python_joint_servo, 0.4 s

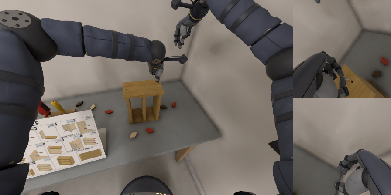R joints 104 28 -78 63 77 -79 26, 700 -167 462, 0 0 -100, 98 18 0, 21, tips 16 29 124, 24 65 125, 6 65 125, -10 40 66, -22 39 59. L joints 115 7 -113 87 79 -60 76, 589 -61 320, 0 0 -100, -98 17 0, 0, tips 17 -34 106, 19 -55 108, 6 -44 72, -10 -40 65, -22 -39 58. Torso joints 781. Base. Head 0 47. Camera 130 1 672, 68 0 -73, 0 -100 0
right.servo_j([1.820, 0.483, -1.364, 1.108, 1.344, -1.374, 0.454])
right.gripper.move(0.021)
right.move_thumb(0.016, 0.029, 0.124)
right.move_index(0.024, 0.065, 0.125)
right.move_middle(0.006, 0.065, 0.125)
right.move_ring(-0.010, 0.040, 0.066)
right.move_little(-0.022, 0.039, 0.059)
left.servo_j([2.010, 0.124, -1.973, 1.517, 1.385, -1.039, 1.329])
left.gripper.move(0.000)
left.move_thumb(0.017, -0.034, 0.106)
left.move_index(0.019, -0.055, 0.108)
left.move_middle(0.006, -0.044, 0.072)
left.move_ring(-0.010, -0.040, 0.065)
left.move_little(-0.022, -0.039, 0.058)
torso.move(0.781)
base.move(0.000, 0.000, 0.000)
head.move(0.000, 0.821)

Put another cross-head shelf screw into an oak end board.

right.servo_j([1.821, 0.485, -1.364, 1.112, 1.344, -1.376, 0.457])
right.gripper.move(0.020)
right.move_thumb(0.016, 0.030, 0.124)
right.move_middle(0.006, 0.065, 0.126)
right.move_little(-0.021, 0.040, 0.058)
left.servo_j([1.974, 0.119, -1.946, 1.453, 1.483, -1.065, 1.232])
left.move_thumb(0.017, -0.035, 0.106)
left.move_index(0.019, -0.055, 0.107)
left.move_middle(0.006, -0.043, 0.073)
left.move_ring(-0.010, -0.041, 0.065)
left.move_little(-0.021, -0.039, 0.058)
